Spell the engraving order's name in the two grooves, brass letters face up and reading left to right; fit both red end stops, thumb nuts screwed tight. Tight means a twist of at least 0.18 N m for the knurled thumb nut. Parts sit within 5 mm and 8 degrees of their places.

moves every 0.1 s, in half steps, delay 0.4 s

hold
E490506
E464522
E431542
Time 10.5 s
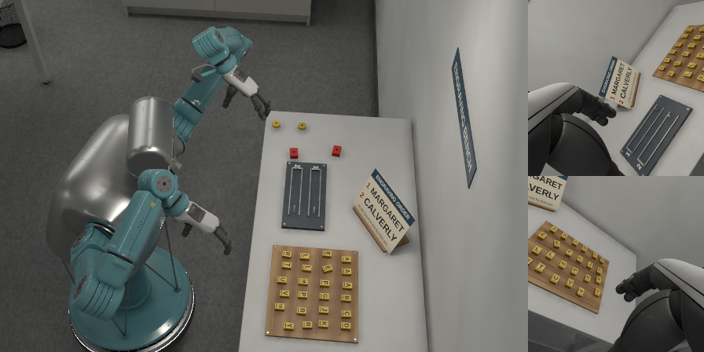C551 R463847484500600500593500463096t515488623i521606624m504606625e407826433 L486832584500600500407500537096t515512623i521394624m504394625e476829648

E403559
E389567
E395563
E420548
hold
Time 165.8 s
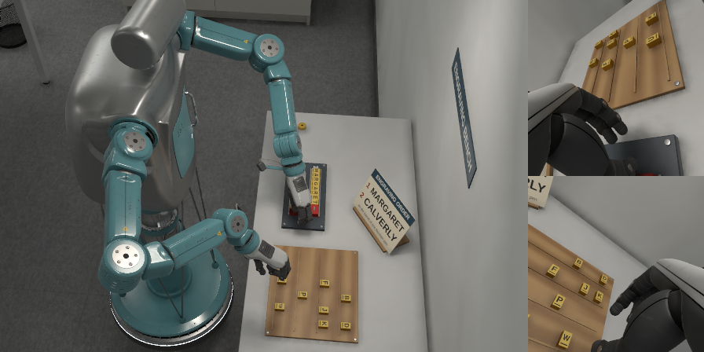C551 R504869473500600500595500467021t515522624i515572626m506543574e424803438 L524901544500600500455501589028t517471623i524428626m507428625e501819629

L522502518t492506500
L527502506t491502500
L524502495t493498499
L519500486t496495499
L513498479t498494500
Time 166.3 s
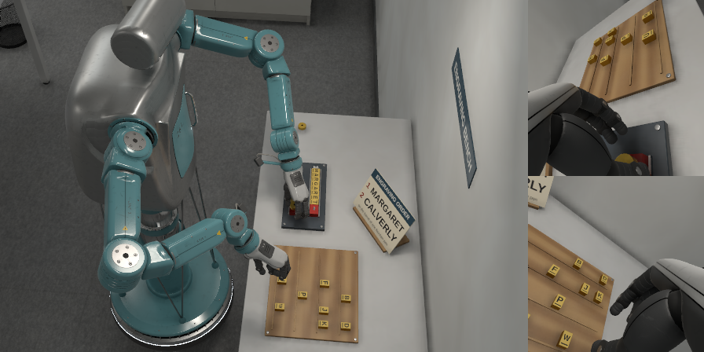C551 R504869473500600500595500467021t515522624i515572626m506543574e424803438 L524902550500600500454500589043t521485625i524428626m507428625e501818634

L503500476t501493500
L493500477t503492500
L483500478t505492500
L476500484t509492500
L470502490t512494500
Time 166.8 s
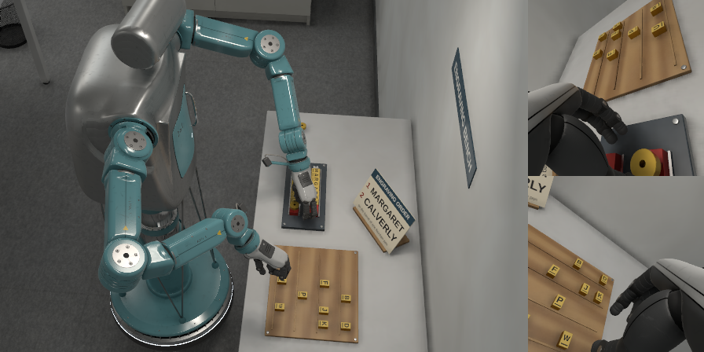C551 R504869473500600500595500467021t515522624i515572626m506543574e424803438 L529902548500600500455500589044t510486624i524428626m507428625e502817629

L466502500t514499501
L470502511t513506502
L482506524t508510502
L494506529t503511502
L506504527t499511501
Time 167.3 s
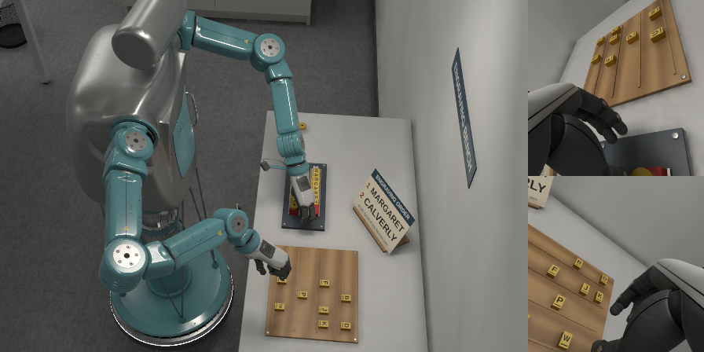C551 R505869473500600500595500467021t515522624i515572626m506543574e424803438 L525901544501600499455501589027t511470622i524428626m507428625e501819629

L516502524t496510501
L522500516t495507500
L528500508t494503500e504484493
L526502496t492499500
L521500487t491495500
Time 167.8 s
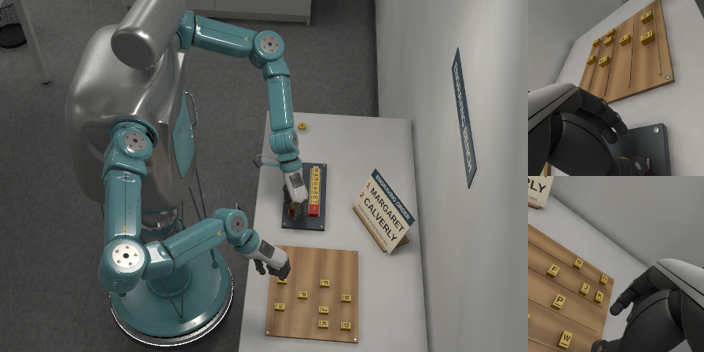C551 R504869473500600500595500467021t515522624i515572626m506543574e424803438 L522902548500600500455500589036t524479624i524428626m507428625e501819633

L513500481t492491499
L505498475t495488499
L494500475t500487499
L484500475t503488500
L476500484t507490500
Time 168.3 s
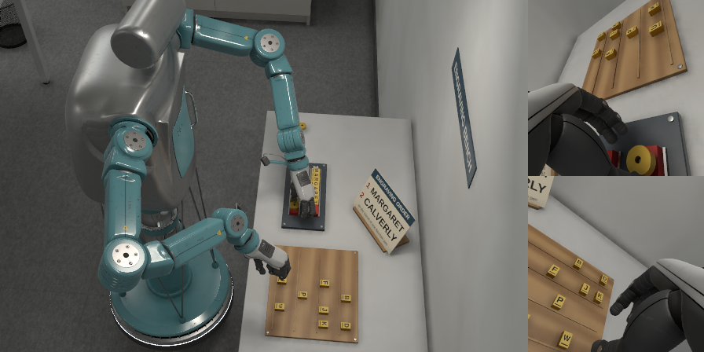C551 R504869473500600500595500467021t515522624i515572626m506543574e424803438 L528902549500600500455500589048t516491625i524428626m507428625e502817631

L470502492t510494500
L470502503t511500501
L472502512t510506502
L478496509t507509502
L483488507t504512502
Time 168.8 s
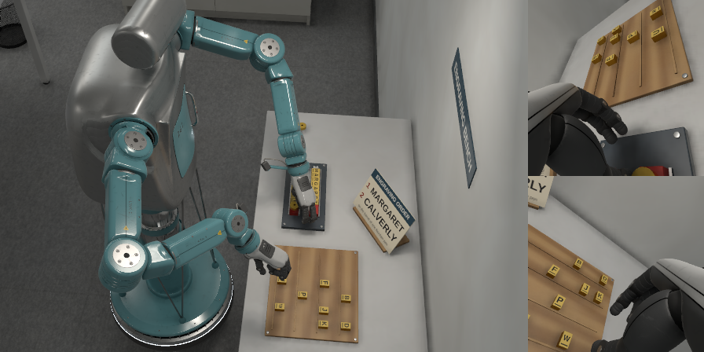C551 R505869473500600500595500467021t515522624i515572626m506543574e424803438 L527902544501600500455500589032t506474623i524428626m507428625e501818628

L497486530500500500500t500509501e505482530
L508492556t496503500
L509496545
hold
hold
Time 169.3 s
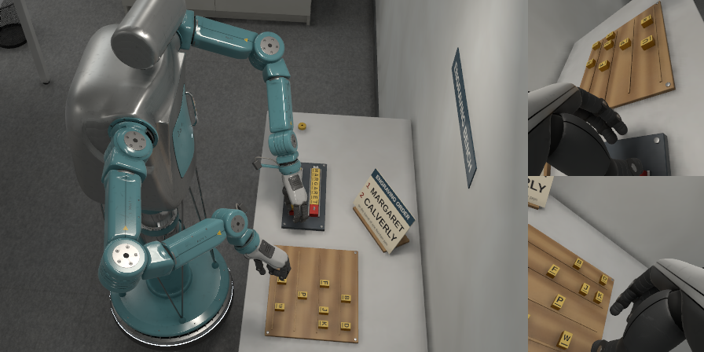C551 R504869473500600500595500467021t515522624i515572626m506543574e424803438 L521900545500600500455500589034t520476624i524428626m507428625e501819631

hold
hold
Lt499500500e493524511
Le484550522
Le478562523
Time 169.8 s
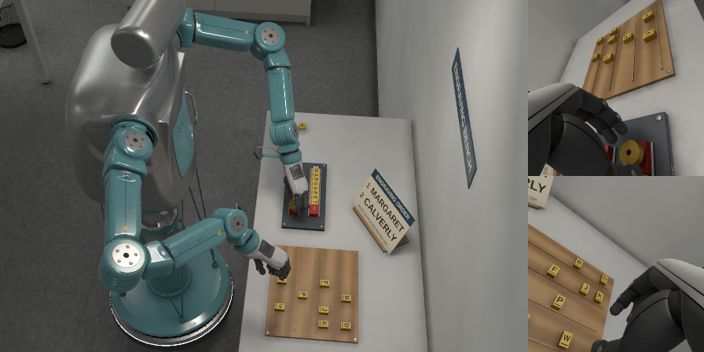C551 R504869473500600500595500467021t515522624i515572626m506543574e424803438 L522899553500600500455500589037t516479624i524428626m507428625e502816638

Le475562520
Le471564515
Le467564510
Le464562505
Le462560499
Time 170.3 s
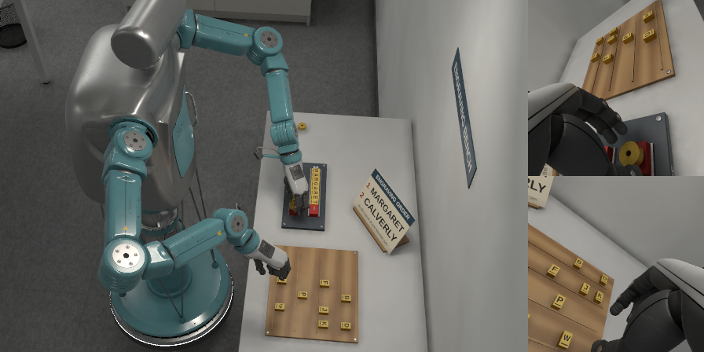C551 R504869473500600500595500467021t515522624i515572626m506543574e424803438 L522899553500600500455500589037t515479624i524428626m507428625e499824641

Le458558492
Le457556488
Le455554482
Le454552478
Le468534483
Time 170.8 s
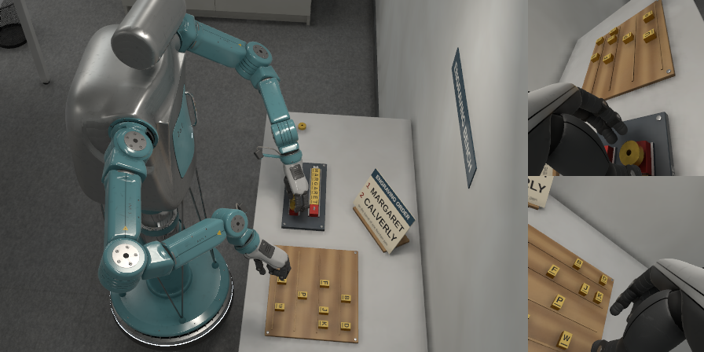C551 R504869473500600500595500467021t515522624i515572626m506543574e424803438 L522899553500600500455500589037t515479624i524428626m507428625e488844643

hold
L500500500
hold
hold
L499500498500464500500
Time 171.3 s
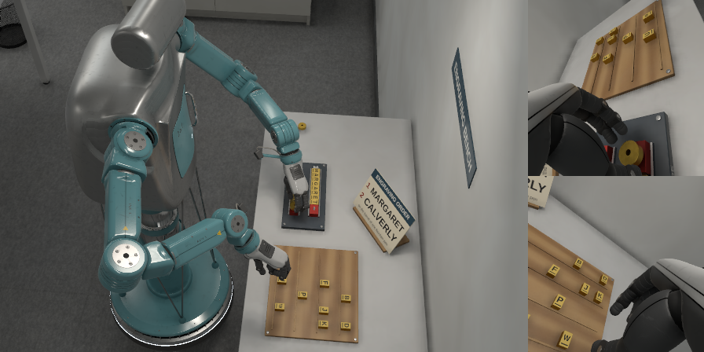C551 R504869473500600500595500467021t515522624i515572626m506543574e424803438 L522899553500600500455500589037t515479624i524428626m507428625e479854639

L500500500500428500500
L499500498500414500500
L499498498500412500500
L502498499499410498500
L500502500499416498500e472512435
L498512499502448499500
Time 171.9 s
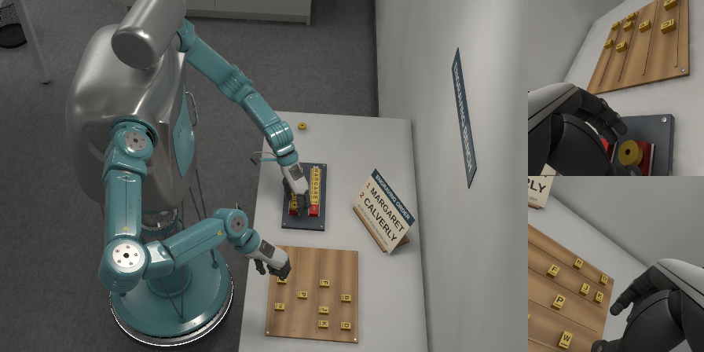C551 R504869473500600500595500467021t515522624i515572626m506543574e424803438 L522899553500600500428500570037t515479624i524428626m507428625e472859634

L498520499502482499500t500497500i500504500m500503500e503496491
L498516501t500492500i500509500m500508500
L501508502t500488500i500512500m500512500
L500502500500500500500t500490500i499506500m500505500
L500500500500504500500t500501500i499501499m500502500
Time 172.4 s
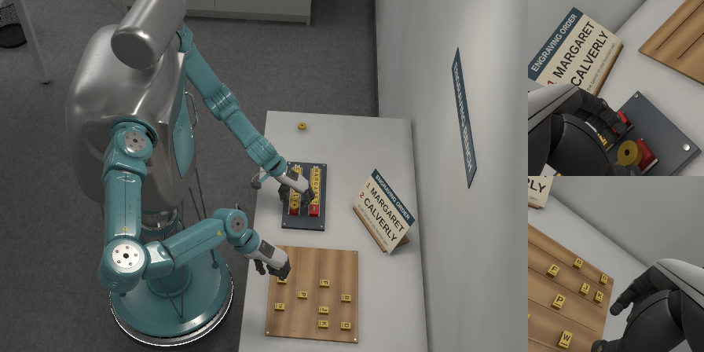C551 R504869473500600500595500467021t515522624i515572626m506543574e424803438 L522901553500600500401500513037t515479624i524428626m507428625e466862623

L500502500500532500500t501488496i498509497m499506497
L500502500500560500500t503475491i498515495m499512495
L500500500500574500500t504466486i497520493m499515493
L500498500500576500500t503466485i497520493m500515493
L500498500500576500500m500516493e544466549
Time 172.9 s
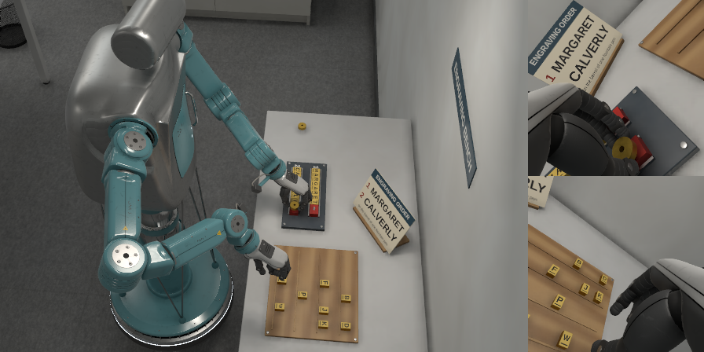C551 R504869473500600500595500467021t515522624i515572626m506543574e424803438 L522902553500600500401500514022t515472625i524435626m507435626e467862623

L500498500498576501500t502468486m500515493
L499498498499576502500t502469487i496518493
L499500498501576502500t502472489i496517494m499513494
L498500499500576500500t501474490i496516495m499512495
L498498499500572500500t500476491i497515495m500511496
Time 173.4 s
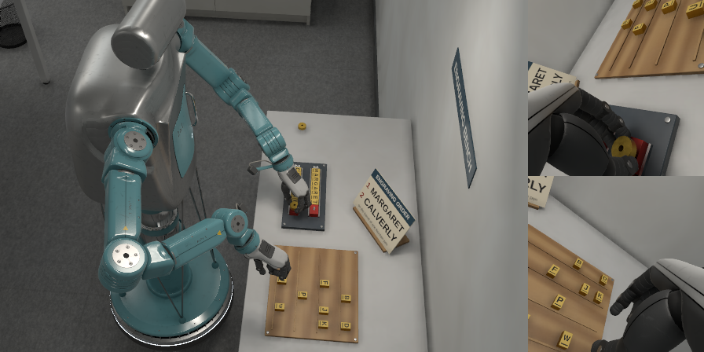C551 R504869473500600500595500467021t515522624i515572626m506543574e424803438 L522902553501600500434500575018t516470624i525437626m506438625e478855639

L498498499498546501500t499478492i497514495m500510496
Lt498479492m500509496
L498498499500504500500t497480493m500508497
Li498513496
Lt497478492i498514495m501509496
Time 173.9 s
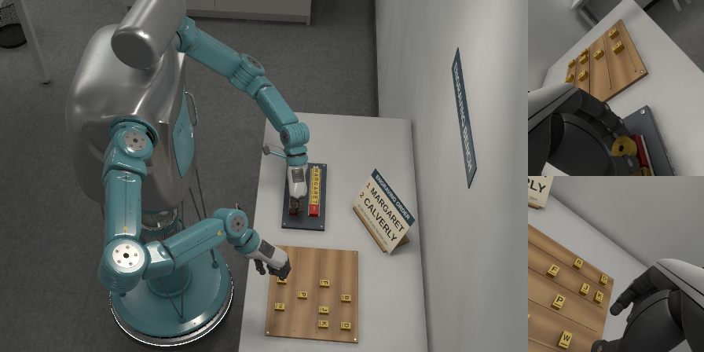C551 R504869473500600500595500467021t515522624i515572626m506543574e424803438 L522902553501600500490500599018t517470624i524436626m505438625e486847639

Lt498482495i498511497m500507497
Lt499494499i499504499m500502499
L498496501t500501500i500499500m500499500
Li500499500m500498500
L498498501501494502500t500501500i500498500m500498500
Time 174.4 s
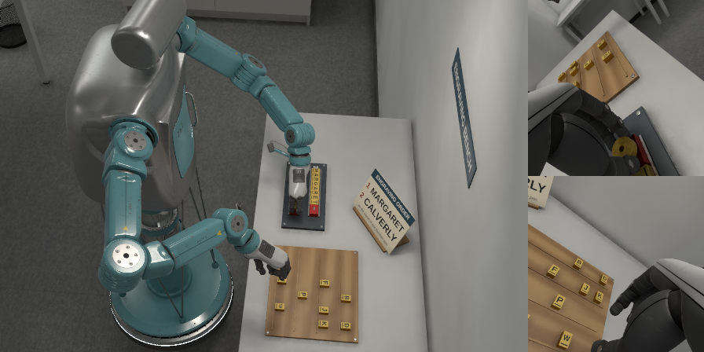C551 R504869473500600500595500467021t515522624i515572626m506543574e424803438 L522902553501600500497500600018t518471624i524437626m506438625e487846638

L498500501501462502500t500502500i500498500m500498500
L498502501500426500500t499505500i500494500m500494500
L498500501500408500500t499507500i500493500m500491500
L500500500500402500500t498504500m501493500
L501500498499400498500i500498499m501497500
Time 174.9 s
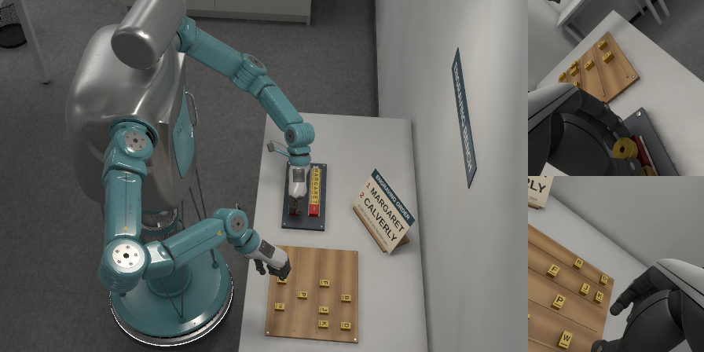C551 R504869473500600500595500467021t515522624i515572626m506543574e424803438 L522902553500600500492500600024t518473625i524434626m505435625e486847639

L502500499499404498500
L500498500500436500500
L500500500t499496500i500502500m500503500
L500502500502496499500t499491500i500508500m500508500
L501504502t500488500i500511500m500512500
